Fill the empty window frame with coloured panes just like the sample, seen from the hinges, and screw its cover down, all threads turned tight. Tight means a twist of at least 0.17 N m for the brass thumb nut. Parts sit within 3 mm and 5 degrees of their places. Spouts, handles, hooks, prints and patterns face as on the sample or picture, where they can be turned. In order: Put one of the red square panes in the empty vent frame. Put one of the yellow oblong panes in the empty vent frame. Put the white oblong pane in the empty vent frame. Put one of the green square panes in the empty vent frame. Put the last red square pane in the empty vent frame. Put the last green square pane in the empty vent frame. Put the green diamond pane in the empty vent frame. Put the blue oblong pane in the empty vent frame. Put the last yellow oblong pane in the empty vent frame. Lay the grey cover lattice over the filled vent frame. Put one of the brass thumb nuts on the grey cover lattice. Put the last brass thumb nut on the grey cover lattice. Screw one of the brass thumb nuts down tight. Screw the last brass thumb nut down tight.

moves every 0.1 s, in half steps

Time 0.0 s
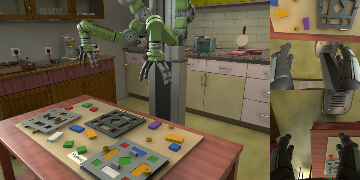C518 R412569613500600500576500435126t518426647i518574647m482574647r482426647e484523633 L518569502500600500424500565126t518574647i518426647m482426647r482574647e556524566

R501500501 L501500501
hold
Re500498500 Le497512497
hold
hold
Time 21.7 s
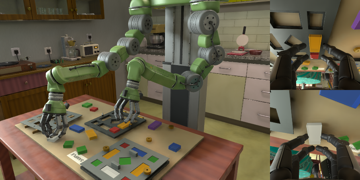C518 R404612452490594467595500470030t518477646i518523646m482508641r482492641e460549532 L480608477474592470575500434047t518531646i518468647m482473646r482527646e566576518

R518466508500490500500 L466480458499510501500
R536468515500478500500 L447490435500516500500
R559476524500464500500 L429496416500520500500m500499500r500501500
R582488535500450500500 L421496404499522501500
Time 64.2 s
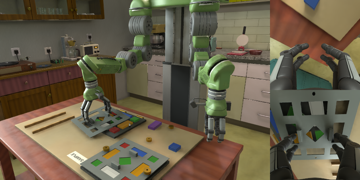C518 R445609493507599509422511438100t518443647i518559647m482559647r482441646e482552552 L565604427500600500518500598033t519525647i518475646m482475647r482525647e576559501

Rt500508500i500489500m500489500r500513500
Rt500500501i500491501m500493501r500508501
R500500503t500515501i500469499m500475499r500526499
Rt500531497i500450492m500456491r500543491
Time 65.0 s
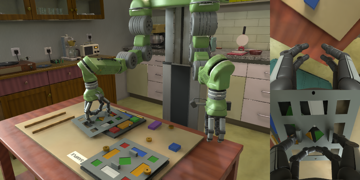C518 R445609492507599508422511439089t518447647i518553647m482506638r482495637e482552552 L565603427500600500518500598033t519525647i518475646m482475647r482525647e576559501

Rt500521499i500471497m500520507r500480508
Rt500517499i500475498m500522506r500478506
Rt500514499i500478499m500518503r500482503
Rt500512500i500481500m500513502r500488502
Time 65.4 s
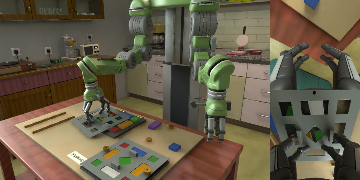C518 R445609492507599509422511439091t518448646i518555646m482528646r482473645e482552552 L565604427500600500518500598033t519525647i518475646m482475647r482525647e576559501

Rt500510500i500482500m500509501r500491501
Ri500484500m500507500r500493500
Rt500509500i500486500m500506500r500494500
R501494501t500508500r500495500
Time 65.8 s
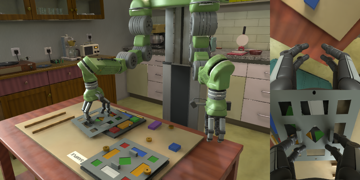C518 R445609492507599509422511439091t518448646i518555646m482538646r482464646e482552552 L565603427500600500518500598033t519525647i518475646m482475647r482525647e576559501

R501488501m500503500
R500482500i500486500m500502500r500497500
R501480501i500487500m500502500
R511478503499498501500
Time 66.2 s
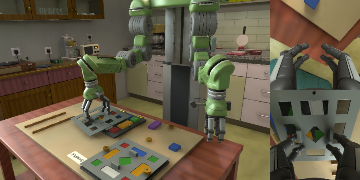C518 R446607492507599509422511439092t518447646i518555646m482541646r482460646e482550552 L565604427500600500518500598033t519525647i518475646m482475647r482525647e576559501

R528484504494494503500t500508501i500487501
R552490503491486505500m500501500
R571496505490480507500e543526537 Le499498499
R572500506490482507500e541526538
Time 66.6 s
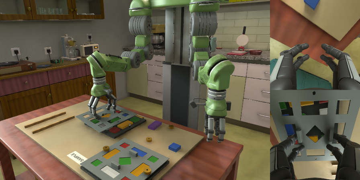C518 R455605492502600504428504431092t518447646i518555646m482542646r482460646e489553558 L565603427500600500518500598033t519525647i518475646m482475647r482525647e576559501

R561504506490484504500t500510500i500484500m500497500r500503500e530522532 Le499498499
R537506501t500511500i500483500m500496500r500504500
R516508502497496500500t500512500m500496500r500504500
R504508502t500511500i500484500m500498500r500501500
